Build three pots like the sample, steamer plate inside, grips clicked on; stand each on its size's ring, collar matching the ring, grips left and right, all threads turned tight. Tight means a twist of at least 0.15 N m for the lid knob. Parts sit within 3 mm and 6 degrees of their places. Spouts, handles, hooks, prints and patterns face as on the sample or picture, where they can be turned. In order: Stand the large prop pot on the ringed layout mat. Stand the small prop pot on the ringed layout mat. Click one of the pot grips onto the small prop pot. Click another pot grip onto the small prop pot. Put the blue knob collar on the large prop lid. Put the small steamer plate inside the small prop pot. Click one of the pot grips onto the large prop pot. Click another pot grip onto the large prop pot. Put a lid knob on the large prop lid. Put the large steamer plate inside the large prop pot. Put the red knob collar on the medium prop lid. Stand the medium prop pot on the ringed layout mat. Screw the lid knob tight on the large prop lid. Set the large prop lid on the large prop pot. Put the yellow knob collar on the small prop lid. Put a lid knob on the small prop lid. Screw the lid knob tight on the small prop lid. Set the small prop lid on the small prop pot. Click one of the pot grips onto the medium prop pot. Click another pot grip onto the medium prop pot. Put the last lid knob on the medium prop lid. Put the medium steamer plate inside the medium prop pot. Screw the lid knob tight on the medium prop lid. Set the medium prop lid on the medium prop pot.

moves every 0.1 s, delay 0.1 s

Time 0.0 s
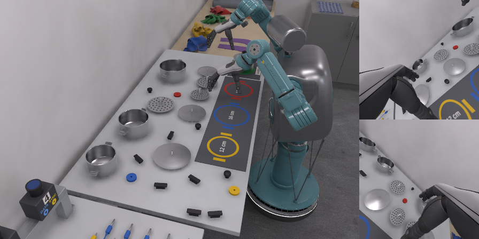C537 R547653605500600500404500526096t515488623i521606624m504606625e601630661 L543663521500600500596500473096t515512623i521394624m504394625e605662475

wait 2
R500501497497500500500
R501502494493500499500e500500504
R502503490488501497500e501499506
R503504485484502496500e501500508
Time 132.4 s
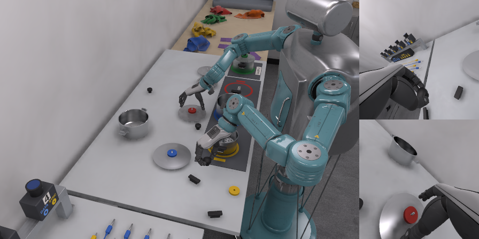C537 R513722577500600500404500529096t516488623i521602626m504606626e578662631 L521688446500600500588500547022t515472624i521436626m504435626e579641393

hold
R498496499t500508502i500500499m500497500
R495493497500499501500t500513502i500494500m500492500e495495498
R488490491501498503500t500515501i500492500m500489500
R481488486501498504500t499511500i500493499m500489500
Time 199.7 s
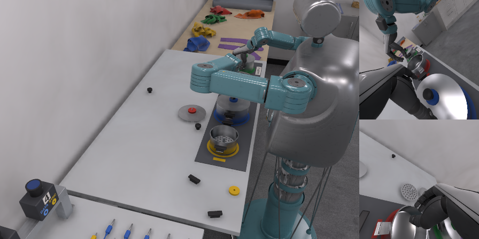C537 R576691626500600500429500571022t515528625i521566625m504565625e660664630 L563697573501600500471501404072t515512623i515395624m506456575e518633490

R502498508m500508500 L488490490500496500500t500486501i500512501
R504497513i500504500 L477489481500493500500t500488497i500513495
R505496519 L467490473500491500500t500490493i500512490
R507495524 L460493467500489500500t500490486i500511485e489492456
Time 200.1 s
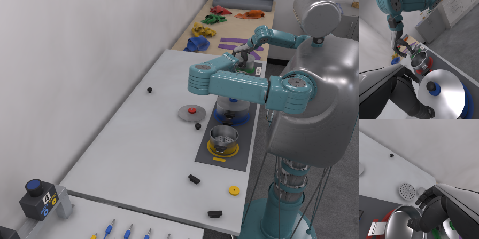C537 R577690630500600500429500571039t515520625i521574625m504574625e662662630 L556693568500600501479501402046t515496623i515413623m506456575e516631484

R508494529 L458495465500488500500t500492486i500503492
R509493532 L457497464499488500500t500496491i500502494
R509493533 L456498464499488500500t500495499i501505498m500500499
R509493531 L456499464499488500500t500499499i500501498m500500499
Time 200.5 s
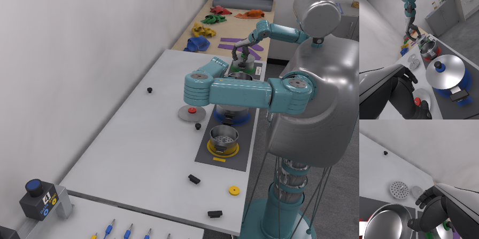C537 R580688642500600499429500571039t515520625i521574625m504574625e669656631 L538691553501600501496501400033t515486609i515420610m506456574e512628464

R508494527 L459499466500489500500t500500499m500501500e504497459
R506495522 L463500469500490500500m500500501
R505497516 L471500475499492500500
R503499510 L480501483499494500500
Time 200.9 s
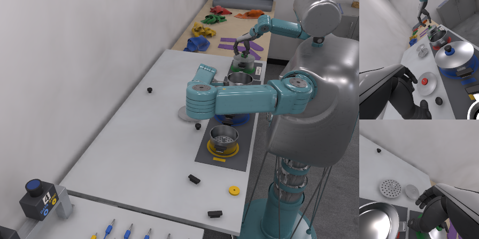C537 R583685653500600499429500570039t515520625i521574625m504574625e673651632 L522690539501600501512501401032t515485608i515421609m506457574e513628446

R501499506 L489500492
hold
L499500500
R500500500
hold
B500499502
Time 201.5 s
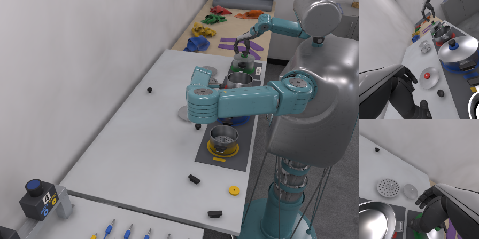C537 R584685655500600500429500571039t515520625i521574625m504574625e673650632 L518691536501600500515500401032t515485608i515421609m506456575e514628441

B499497509
B498494518
B498490528
B498487537
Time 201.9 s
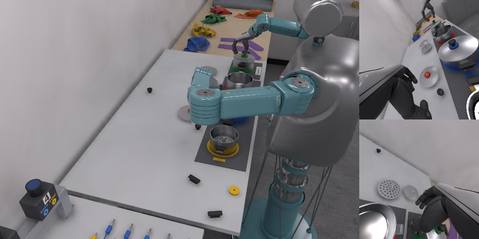C537 R581685655500600500427500569039t515520625i521574625m504574625e671650634 L518691534501600500518500402032t515485608i515421609m506456575e517628439

B497484546
B496482553
B496479560
B495477566
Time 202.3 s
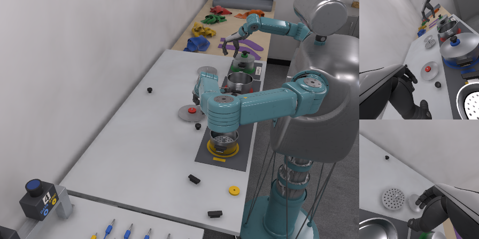C537 R565685652500600500419500558039t515520625i521574625m504574625e657650643 L519691524501600500531500405032t515485608i515421609m506456575e531628429

B495475572
B495474576
B496473578
B496473580
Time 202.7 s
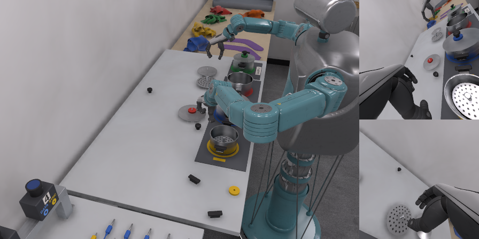C537 R543685643500600500408500540039t515520625i521574625m504574625e634650654 L525690508500600501551500414032t515485608i515421609m506456575e556628418

B495472580
B495472580
B495473578
B495474575
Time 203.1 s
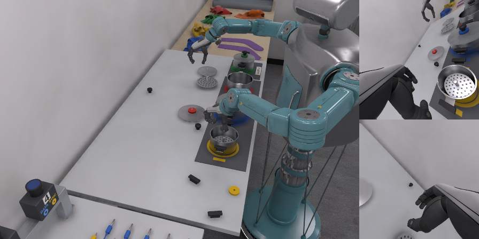C537 R519685627500600500401500516039t515520625i521574625m504574625e605650660 L534690492500600501570500428032t515485608i515421609m506456575e587628413

B495476571
B496477566
B496479560
B497482553
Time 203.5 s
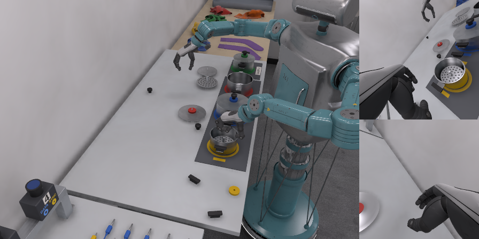C537 R502685609500600500400500495039t515520625i521574625m504574625e579650660 L546690480500600501584500445032t515485608i515421609m506456575e615628414

B497485545
B497488537
B498491528
B499493519
